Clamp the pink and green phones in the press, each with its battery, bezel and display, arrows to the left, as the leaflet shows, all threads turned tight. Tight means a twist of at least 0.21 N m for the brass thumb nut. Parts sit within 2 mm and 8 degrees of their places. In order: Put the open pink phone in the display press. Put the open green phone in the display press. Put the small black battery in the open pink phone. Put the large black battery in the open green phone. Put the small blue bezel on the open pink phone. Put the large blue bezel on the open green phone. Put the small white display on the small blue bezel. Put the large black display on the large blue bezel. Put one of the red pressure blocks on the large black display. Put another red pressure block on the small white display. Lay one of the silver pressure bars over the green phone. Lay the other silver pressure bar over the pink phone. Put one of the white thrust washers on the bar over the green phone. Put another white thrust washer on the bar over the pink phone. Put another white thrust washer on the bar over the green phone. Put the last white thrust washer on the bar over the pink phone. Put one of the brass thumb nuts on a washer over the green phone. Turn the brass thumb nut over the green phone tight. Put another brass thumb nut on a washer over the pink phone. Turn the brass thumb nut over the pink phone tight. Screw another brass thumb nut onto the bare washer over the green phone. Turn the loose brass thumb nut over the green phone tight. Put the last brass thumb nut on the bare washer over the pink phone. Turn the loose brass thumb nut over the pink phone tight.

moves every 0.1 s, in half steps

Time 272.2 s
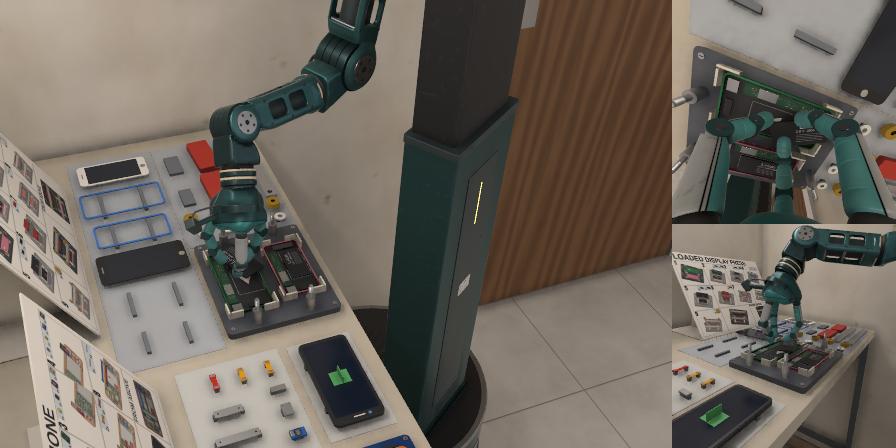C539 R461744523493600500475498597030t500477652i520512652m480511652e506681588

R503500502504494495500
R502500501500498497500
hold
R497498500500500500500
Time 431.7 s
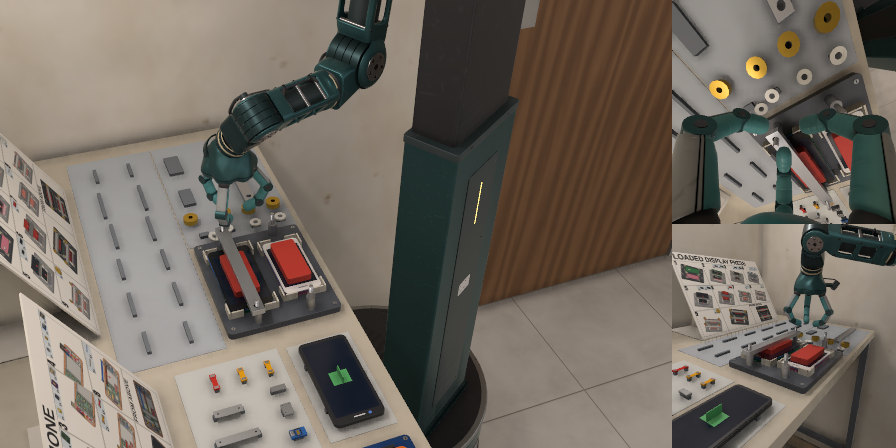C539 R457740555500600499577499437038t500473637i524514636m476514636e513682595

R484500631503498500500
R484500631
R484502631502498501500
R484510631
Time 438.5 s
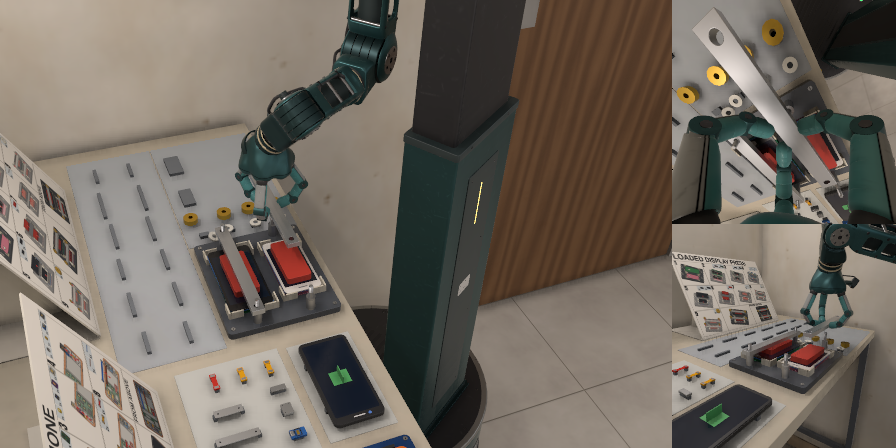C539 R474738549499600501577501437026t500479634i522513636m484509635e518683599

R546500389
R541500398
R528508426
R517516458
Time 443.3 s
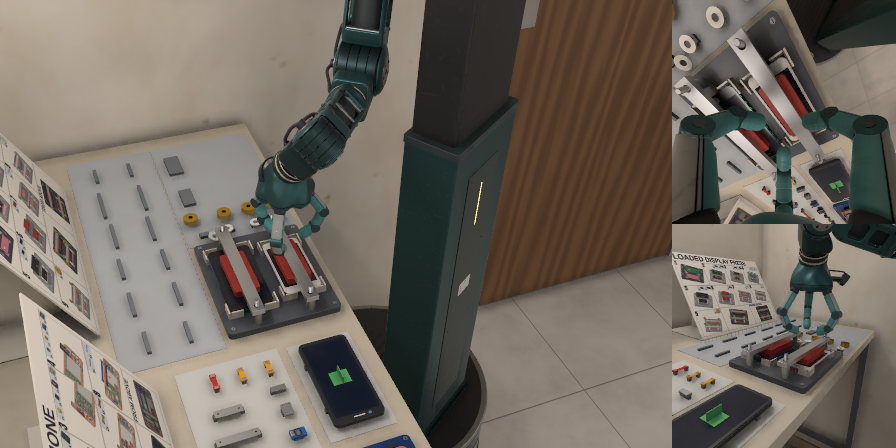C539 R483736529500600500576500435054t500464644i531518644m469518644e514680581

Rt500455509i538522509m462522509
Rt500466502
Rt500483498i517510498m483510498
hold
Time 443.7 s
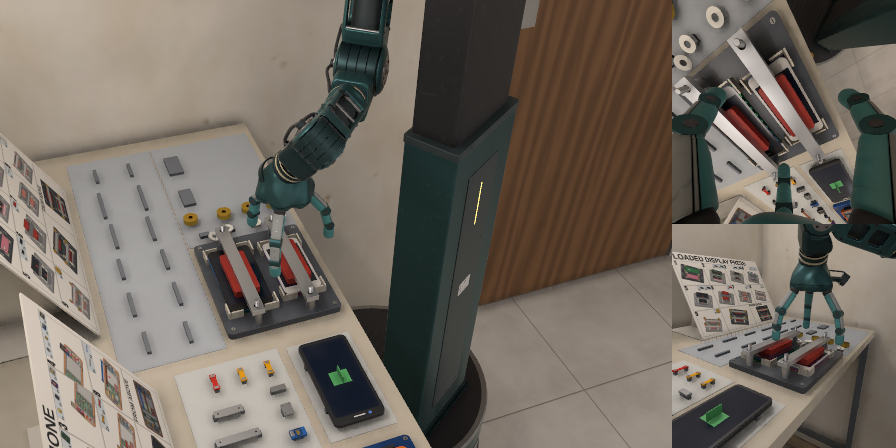C539 R483736529500600500576500435144t500418653i569540653m432540653e514680581

hold
hold
Rt500506500i496498500m504498500
Rt500520506i484491505m516491505
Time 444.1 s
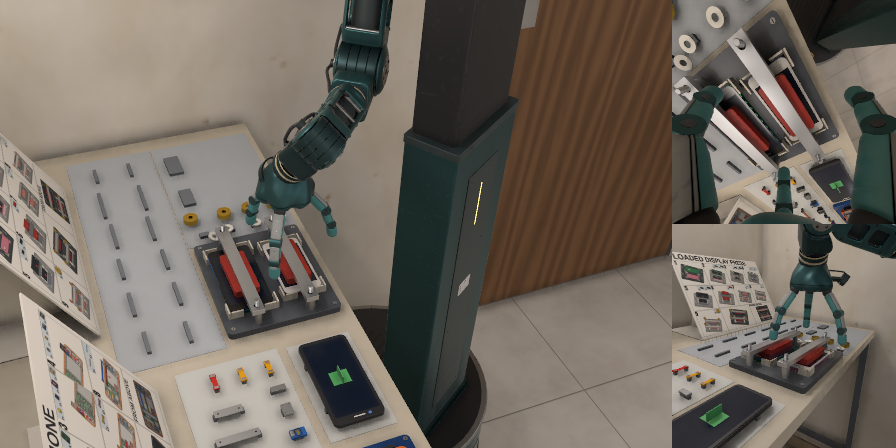C539 R483736529500600500576500435148t500417652i572541653m429541653e514680581

Rt500524506i484491505m516491505
Rt500524505i483490504m517490504
Rt500525502i483490502m517490502
Rt500523500i483490501m517490501
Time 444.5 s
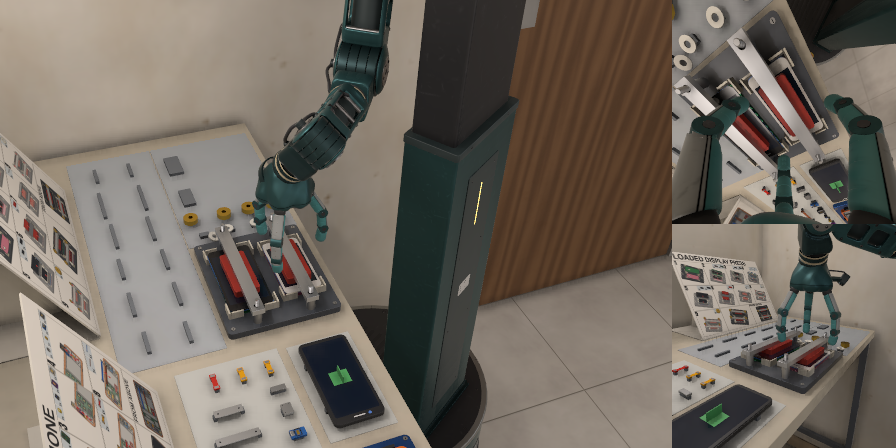C539 R483736529500600500576500435097t500448659i551530658m449529658e514680581

Rt500519499i483490500m517490500
Rt500513498i484491499m516491499
Rt500511496i484491497m516491497
Rt500509496i488493497m512493497
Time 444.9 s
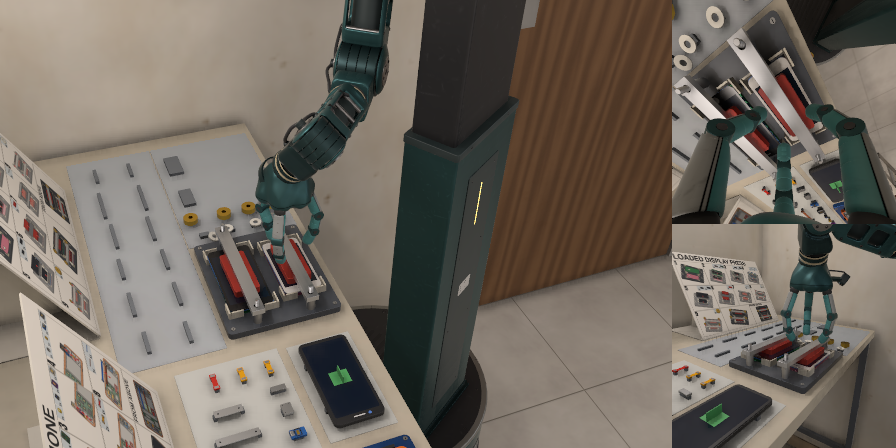C539 R483736529500600500576500435051t500469657i531518657m469518657e514680581

Rt500507496i491495497m509495497
Ri493496497m506496497
R498500499
R496496492497504500500
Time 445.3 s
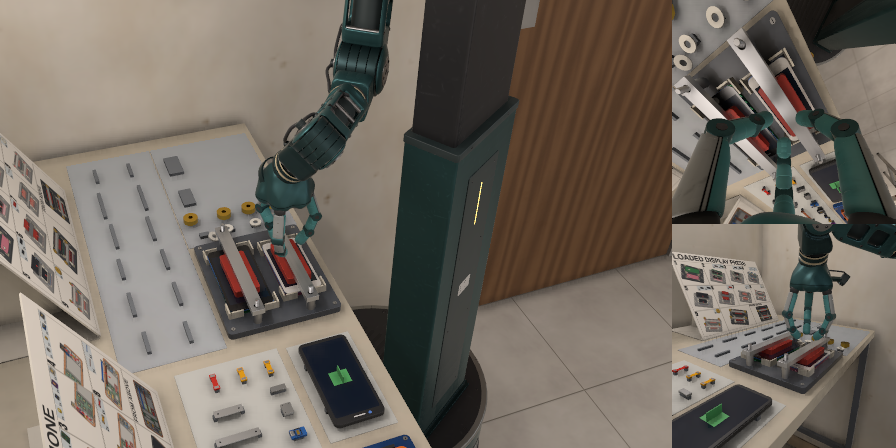C539 R482736529500600500576500435032t500476653i521512653m479512653e514680581

R492494484493510502500
R484498471486524505500
R477502458478538506500
R473504450473550502500
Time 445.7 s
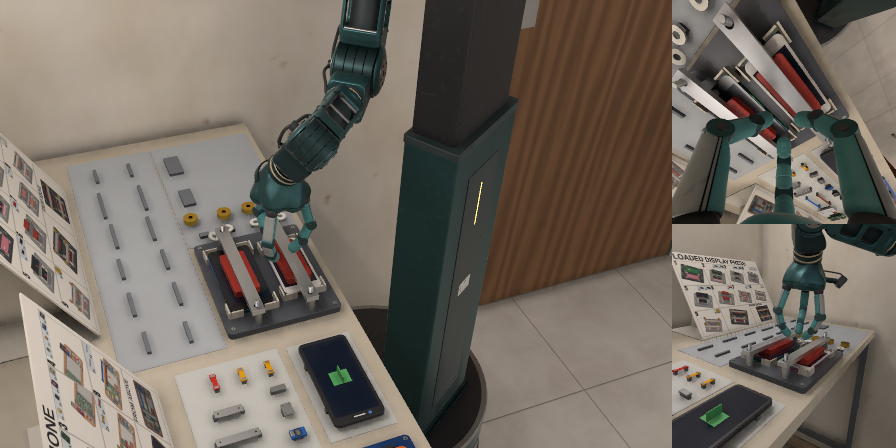C539 R479735523496599490564495424031t500476653i520512653m479512653e512679578

R473506450470558500500
R478506453470564497500
R478504459470570493500
R482504467471574488500
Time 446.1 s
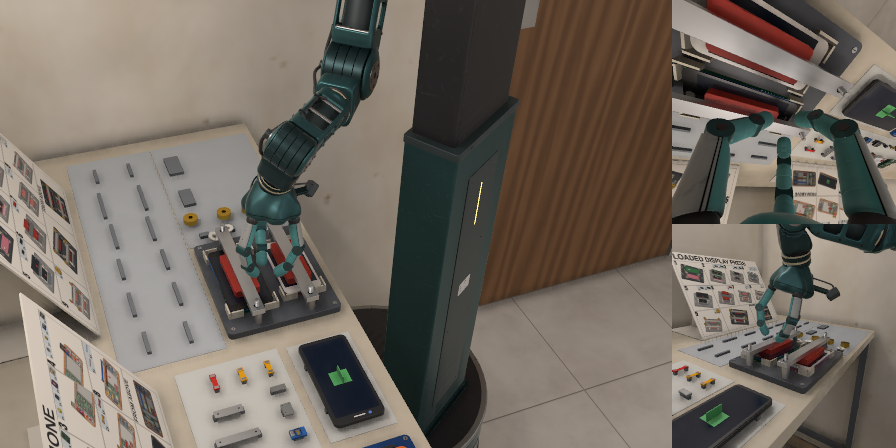C539 R474737512489596472523475406031t500476653i520512653m479512653e508677573

R486504472474578485500
R489502482477584480500
R493500490481586476500
R498498503485588474500
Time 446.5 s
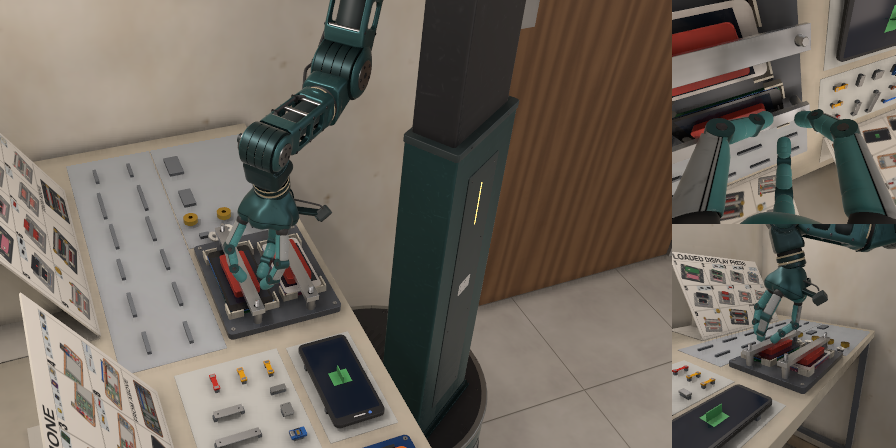C539 R472737507483592465462461416031t500476653i520512653m479512653e504676572

R499498522489586474500
R492498554491584476500
R482496587491582478500
R472496617492580481500
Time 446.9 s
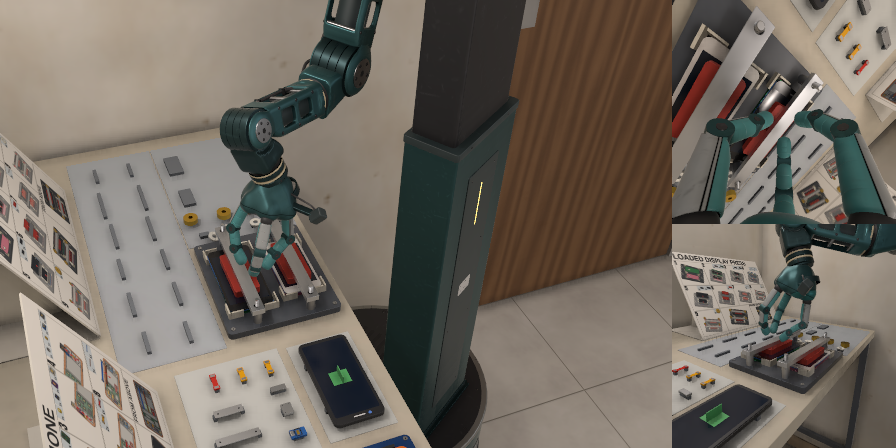C539 R470736518478593471415467459031t500476653i520512653m479512653e505679582

R467496638494578485500
R467498643496574489500
R474498638498572489500
R493498610500568483500
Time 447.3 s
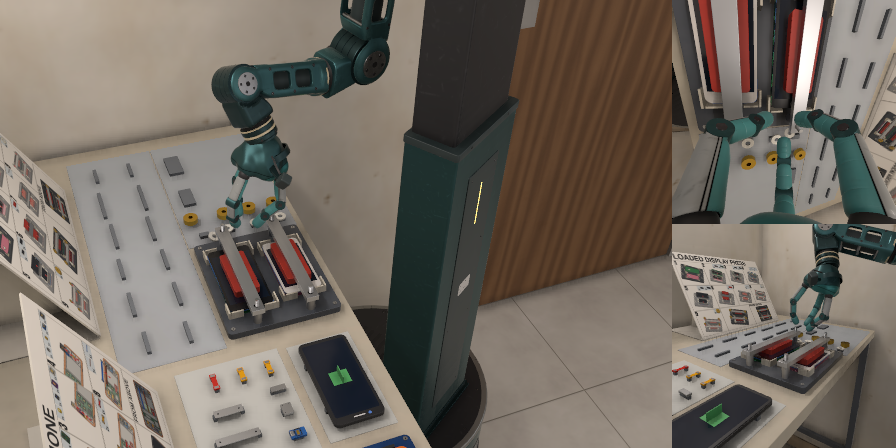C539 R463735548474595480404477513031t500476653i520512653m479512653e515683599

R514500581502566477500
R536504559506560472500
R548512549510554470500
R556534545513548470500
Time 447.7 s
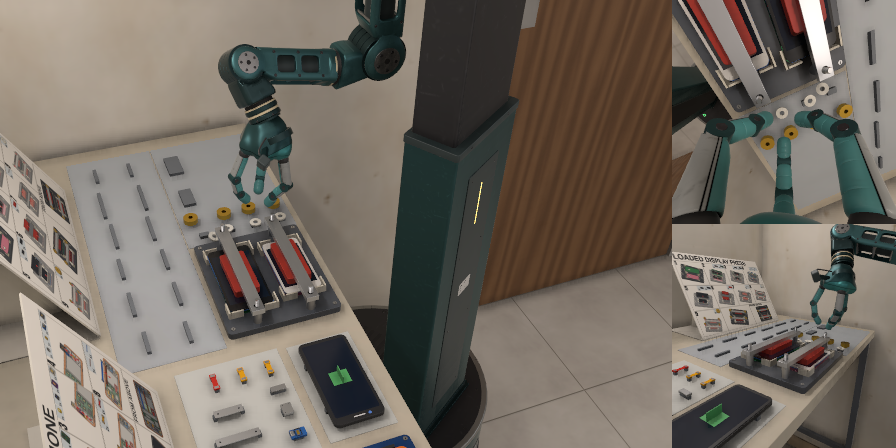C539 R470736562488599493416494554031t500476653i520512653m479512653e522683604

R554552541513542472500
R536550525508532483500
R511538508504522495500
R502522501500512500500
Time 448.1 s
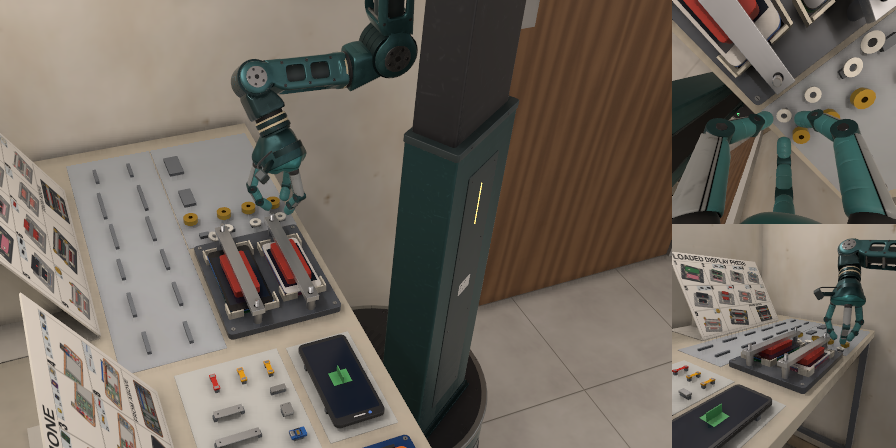C539 R478746568500600500432500573031t500476653i520512653m479512653e527683605

hold
hold
hold
hold
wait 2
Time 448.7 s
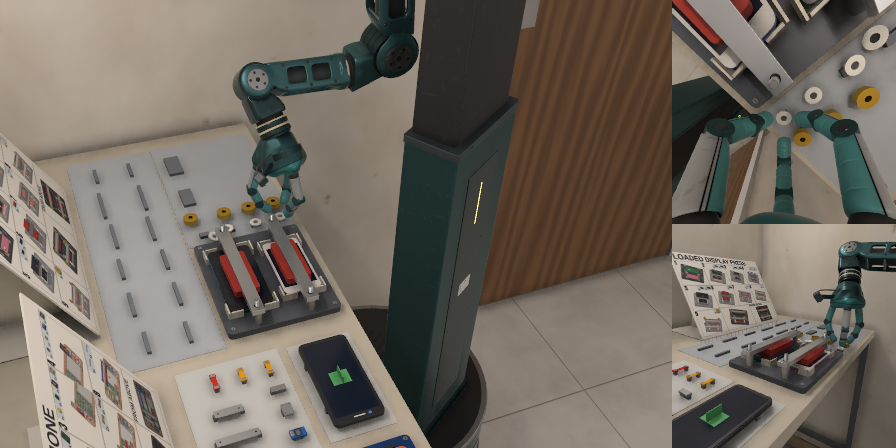C539 R478747568500600500433500574031t500476653i520512653m479512653e527683605

R498504499
R498510499
R499520502
R500526503
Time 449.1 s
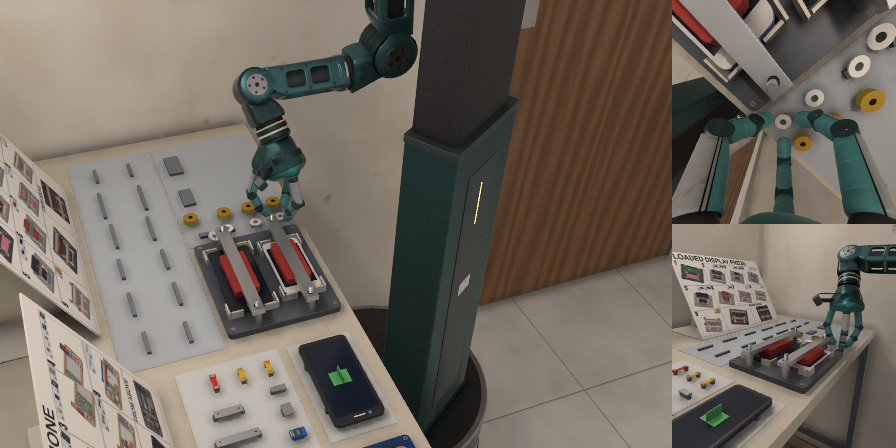C539 R478750568500600500433500574031t500476653i520512653m479512653e527683605

R500522500
R500514500
R500506500
R500502500
hold
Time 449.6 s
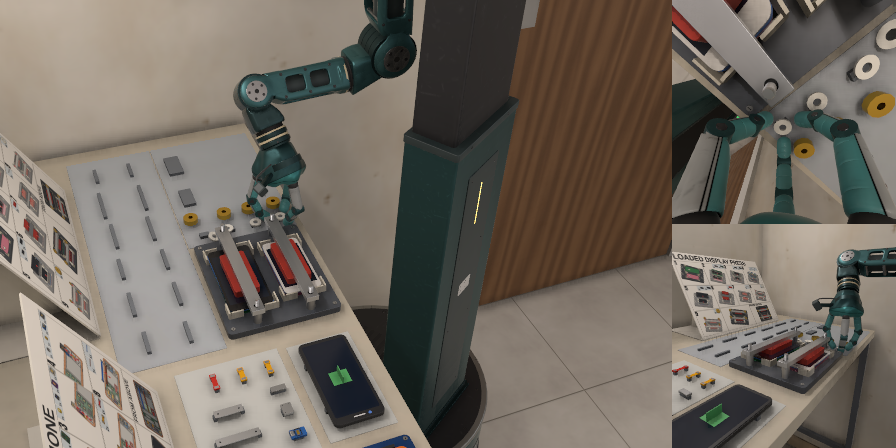C539 R478753568500600500433500574030t500476653i520512653m479512653e526683605

hold
Rt500506500i495497500m505497500
hold
Rt500506500i495497500
Rt500506500i495497500m505497500
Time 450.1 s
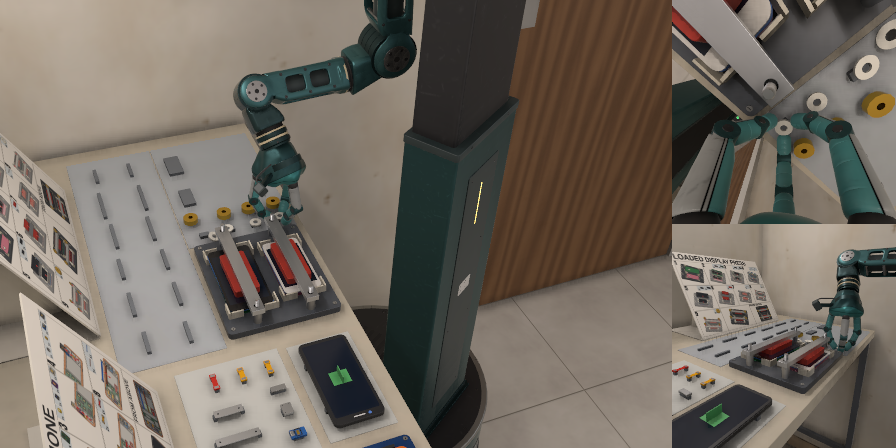C539 R478753568500600500433500574019t500482653i516509653m484509653e526683605

Rt500506500i495497500m505497500
Rt500502498i497498498m503498498
Rt500502498
hold
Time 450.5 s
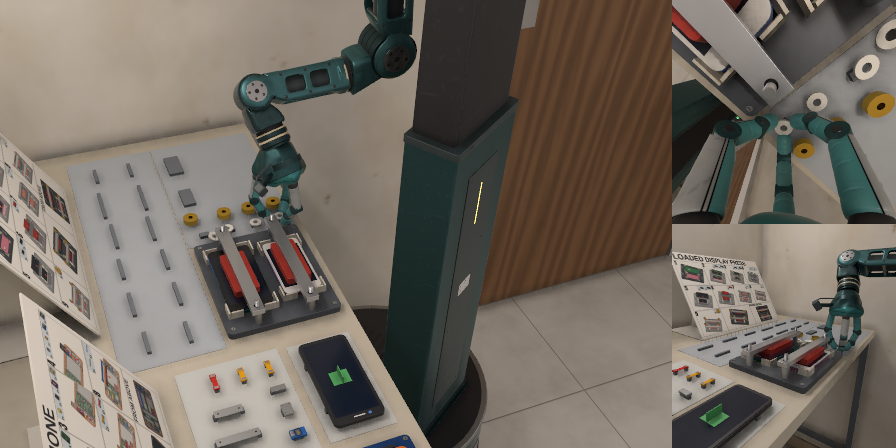C539 R478753568500600500433500574018t500483653i515509652m485509652e526683605

Rt500502499m502499499
hold
hold
R500488500
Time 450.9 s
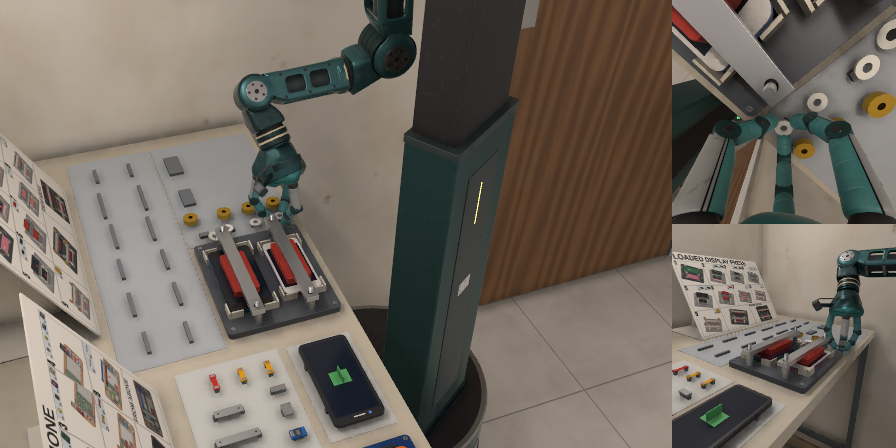C539 R478753568500600500433500574018t500483653i515509652m484509652e526683605

R500474500
R500472500
R502478501
R500488500
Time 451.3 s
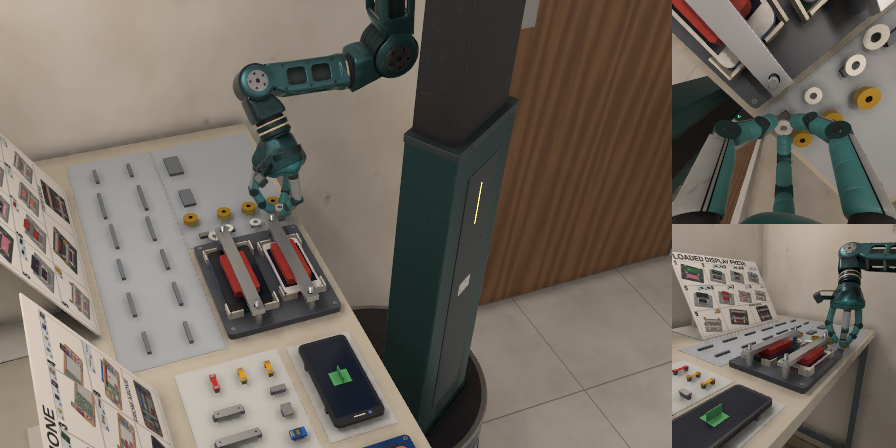C539 R478747568500600500433500574018t500483653i515509652m484509652e527683605

hold
hold
hold
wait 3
R499488494500502500500
